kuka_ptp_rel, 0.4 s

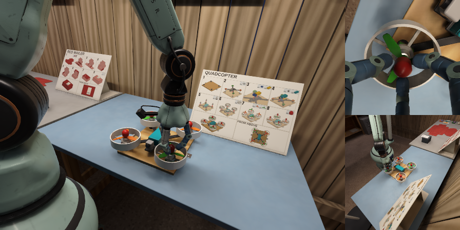R joints 39 8 136 13 28 -51, 231 -207 94, 1 -1 -100, 100 0 1, 29, tips 0 -23 146, 19 12 146, -20 12 146. Torso joints 218. Base. Camera -148 -355 406, 83 33 -45, 40 -91 7

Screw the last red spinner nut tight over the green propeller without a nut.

PTP_REL {A1 -0.04, A2 -0.08, A3 0.11, A4 0.07, A5 -0.26, A6 -46.11}
GRIP(29.1)
